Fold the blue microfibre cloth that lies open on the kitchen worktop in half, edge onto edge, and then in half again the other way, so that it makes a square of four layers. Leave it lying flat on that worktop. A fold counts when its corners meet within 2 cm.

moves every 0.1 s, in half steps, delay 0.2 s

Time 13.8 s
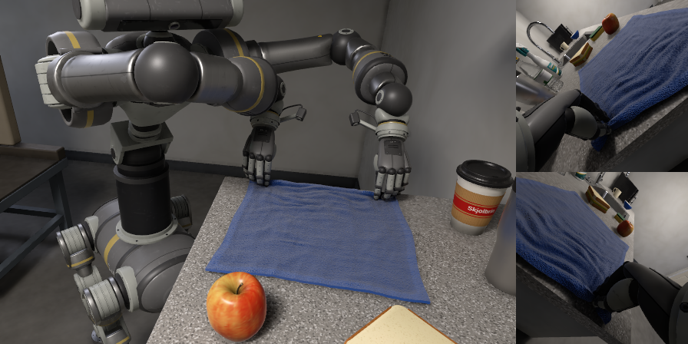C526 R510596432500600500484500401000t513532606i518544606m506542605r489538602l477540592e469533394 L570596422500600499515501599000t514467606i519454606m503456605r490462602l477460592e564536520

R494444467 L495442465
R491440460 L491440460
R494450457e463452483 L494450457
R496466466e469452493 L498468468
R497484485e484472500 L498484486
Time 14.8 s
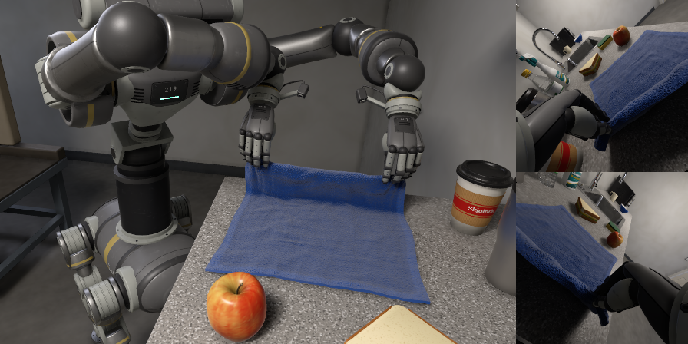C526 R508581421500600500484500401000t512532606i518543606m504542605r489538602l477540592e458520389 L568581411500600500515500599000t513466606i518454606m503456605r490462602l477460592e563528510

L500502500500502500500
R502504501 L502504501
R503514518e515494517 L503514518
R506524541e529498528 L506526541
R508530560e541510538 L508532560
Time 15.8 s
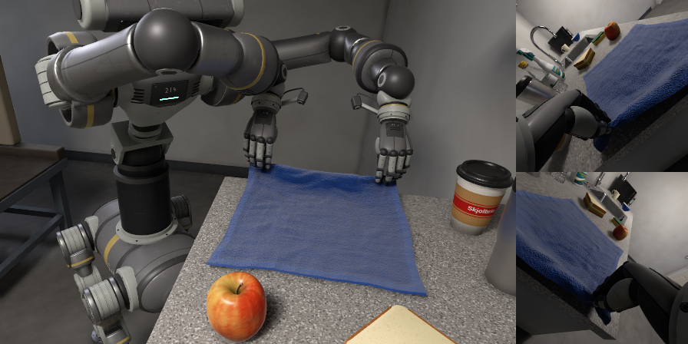C526 R510588437500600500484500401000t512532606i518543606m504542605r489538602l477540592e470522400 L570588427500600500516500599000t513466606i518454606m503456605r490462602l477460592e563535526

R502482522 L502482522
R498464493e486468499 L499464494
R493462464e472462480 L495460465
R492468450 L492468450
R493484461 L494484462
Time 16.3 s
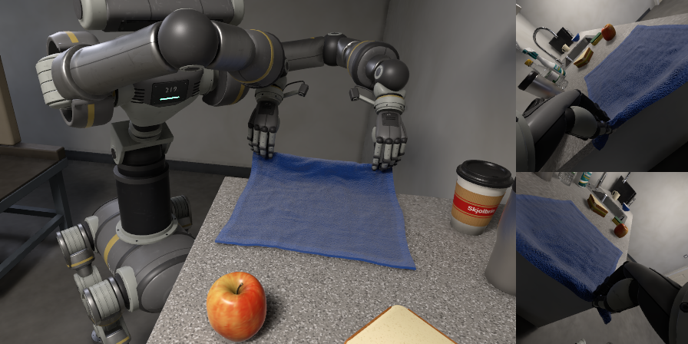C526 R512585448500600500484500401000t512532606i518544606m504542605r489538602l477540592e474521408 L572585438500600500516500599000t513466606i518454606m503456605r490462602l477460592e560539536

L497494485
R500498503 L500498500
hold
hold
R500502497
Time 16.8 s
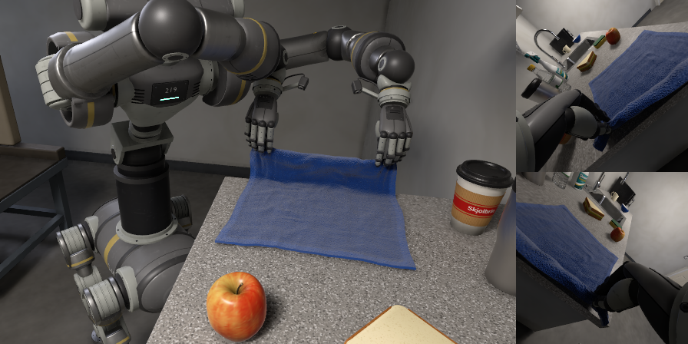C526 R510581441500600500484500401000t512532606i518544606m504542605r489538602l477540592e469517403 L570580431500600500516500599000t513466606i518454606m503456605r490462602l477460592e562534529

R500500500
L502500501
L502502501
hold
hold
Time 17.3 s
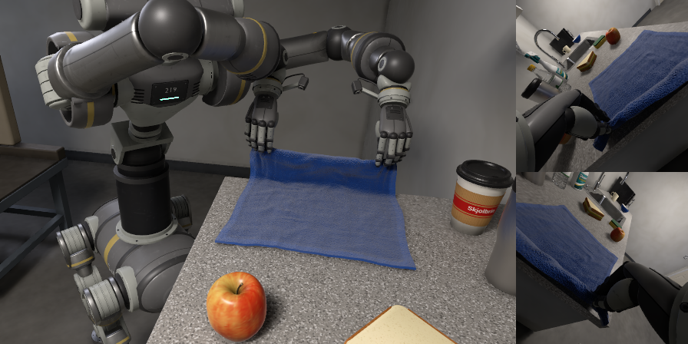C526 R510581440500600500484500401000t512532606i518544606m504542605r489538602l477540592e469517403 L571581431500600500516500599000t513466606i518454606m503456605r490462602l477460592e562534529

hold
R496484476500502500500 L498484478
R492468453 L493468451497500500500
R487460430 L488460429
R486464419e441466458 L487464420497500500500e505472427
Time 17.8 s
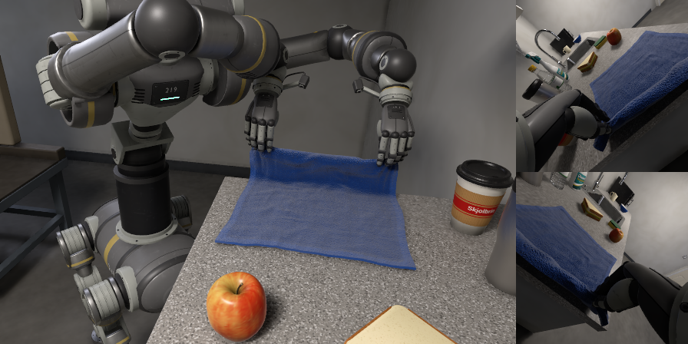C526 R510578437500600500483500401000t512532606i519544606m504542605r489538602l477540592e468517402 L571578428500600500516500599000t513466606i518454606m503456605r490462602l477460592e562533528

R487472410e435460463 L486472412494502501500
R486484409e439480458 L486486409494502501500
R486498406500502500500e445502453 L486500406494500501500
R486512406e450512454 L486512406494500501500
R486526412 L488526413494502501500
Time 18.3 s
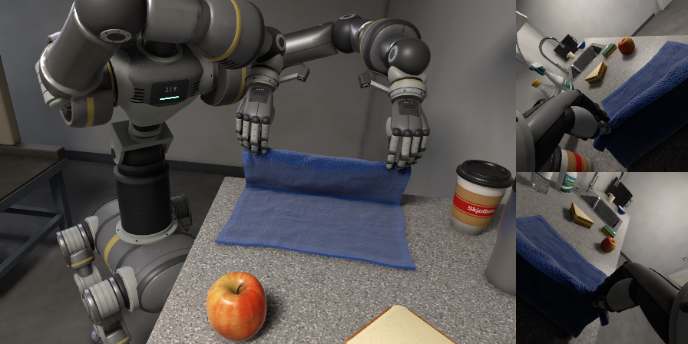C526 R506571414500600500483500401000t512532606i519544606m504542605r489538602l477540592e452510390 L567571404499600496517504598000t513466606i518454606m503456605r490462602l477460592e563526508

R487538415 L487536418494502501500
R487550420500502500500 L487550423494500501500
R488558429 L490558430494500501500
R493558445 L493558445
R494550462 L496550461
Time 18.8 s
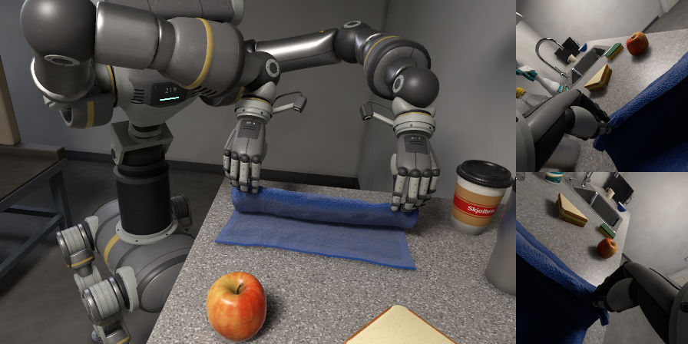C526 R502581391500600501482501402000t512532606i519544606m504542605r489538602l477540592e440516378 L563581381498600491518509598000t513466606i518454607m503456605r490462602l477460592e561529486

R494538475 L497538475
R498528483 L497528485
R499514492 L498516493
hold
R499500502
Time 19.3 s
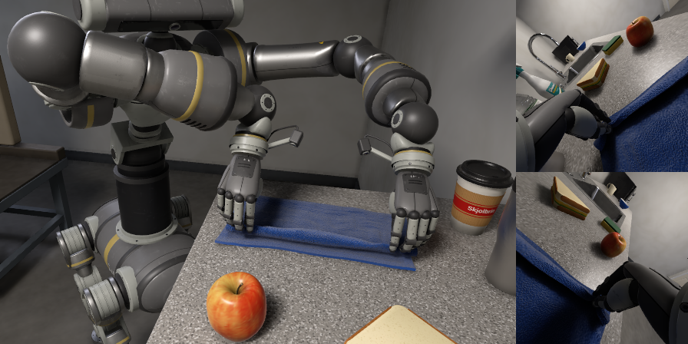C526 R501592382500600501482501402000t512532606i519544606m504542605r489538602l477540592e437523374 L562592373498600490518510598000t513466606i518454607m503456605r490462602l477460592e560535475

hold
hold
hold
hold
L498498499
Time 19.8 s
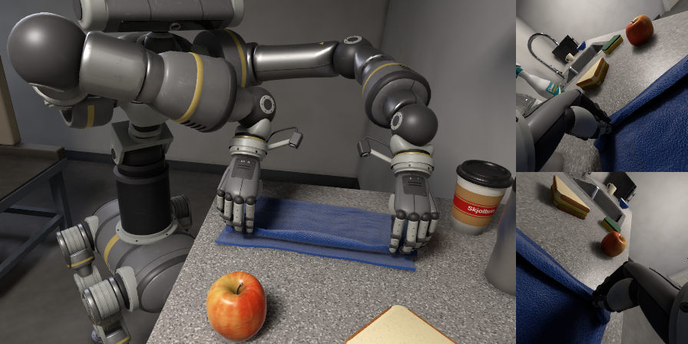C526 R501592382500600500482500402000t512532606i519544606m504542605r489538602l477540592e437524374 L562593373498600490518510598000t513466606i518454607m503456605r490462602l477460592e560536475

hold
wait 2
R499500494 L499500494
R499500492 L499500489
R499500492 L497500487
R499500494 L499500492
